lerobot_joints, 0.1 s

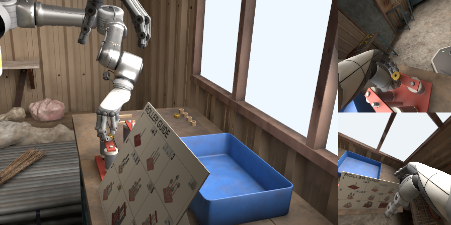R joints 67 82 -30 98 -100 91 -147, 596 -373 470, 0 0 -100, 100 -7 0, 104, tips 9 -10 133, 25 112 135, 7 113 135, -11 113 131. L joints 82 34 -87 104 106 -44 -38, 526 -73 127, 0 1 -100, 37 93 1, 22, tips 16 -32 134, 26 -71 136, 6 -70 135, -11 -47 60. Torso joints 781. Base. Camera 715 -1088 569, 0 94 -33, 100 1 4
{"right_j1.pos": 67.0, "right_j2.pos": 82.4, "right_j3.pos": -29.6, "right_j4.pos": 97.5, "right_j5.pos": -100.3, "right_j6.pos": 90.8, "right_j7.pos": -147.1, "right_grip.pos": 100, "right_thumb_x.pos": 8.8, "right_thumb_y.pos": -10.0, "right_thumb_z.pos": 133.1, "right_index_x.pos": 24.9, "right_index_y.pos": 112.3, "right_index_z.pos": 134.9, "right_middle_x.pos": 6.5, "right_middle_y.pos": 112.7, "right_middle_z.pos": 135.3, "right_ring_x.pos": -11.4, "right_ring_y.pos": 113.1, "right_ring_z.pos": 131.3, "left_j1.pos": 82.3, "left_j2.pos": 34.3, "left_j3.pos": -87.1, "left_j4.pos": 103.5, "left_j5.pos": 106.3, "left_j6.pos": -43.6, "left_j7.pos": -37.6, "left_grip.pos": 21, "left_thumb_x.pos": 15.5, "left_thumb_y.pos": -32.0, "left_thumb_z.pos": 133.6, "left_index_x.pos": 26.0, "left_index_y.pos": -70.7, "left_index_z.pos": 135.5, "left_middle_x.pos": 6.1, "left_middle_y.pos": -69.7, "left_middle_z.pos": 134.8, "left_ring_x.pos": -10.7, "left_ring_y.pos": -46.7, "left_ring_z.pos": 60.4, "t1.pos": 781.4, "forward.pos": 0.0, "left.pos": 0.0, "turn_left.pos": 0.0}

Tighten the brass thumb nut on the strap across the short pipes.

{"right_j1.pos": 66.8, "right_j2.pos": 82.5, "right_j3.pos": -29.5, "right_j4.pos": 97.5, "right_j5.pos": -100.2, "right_j6.pos": 90.7, "right_j7.pos": -147.1, "right_grip.pos": 100, "right_thumb_x.pos": 8.8, "right_thumb_y.pos": -9.9, "right_thumb_z.pos": 133.1, "right_index_x.pos": 24.9, "right_index_y.pos": 112.2, "right_index_z.pos": 134.9, "right_middle_x.pos": 6.5, "right_middle_y.pos": 112.7, "right_middle_z.pos": 135.4, "right_ring_x.pos": -11.4, "right_ring_y.pos": 113.0, "right_ring_z.pos": 131.4, "left_j1.pos": 80.1, "left_j2.pos": 27.4, "left_j3.pos": -79.6, "left_j4.pos": 91.2, "left_j5.pos": 117.7, "left_j6.pos": -64.8, "left_j7.pos": -67.4, "left_grip.pos": 7, "left_thumb_x.pos": 15.4, "left_thumb_y.pos": -40.5, "left_thumb_z.pos": 131.6, "left_index_x.pos": 24.4, "left_index_y.pos": -62.2, "left_index_z.pos": 133.3, "left_middle_x.pos": 6.0, "left_middle_y.pos": -65.0, "left_middle_z.pos": 133.3, "left_ring_x.pos": -10.7, "left_ring_y.pos": -46.0, "left_ring_z.pos": 60.7, "t1.pos": 781.6, "forward.pos": 0.1, "left.pos": 0.1, "turn_left.pos": 0.0}
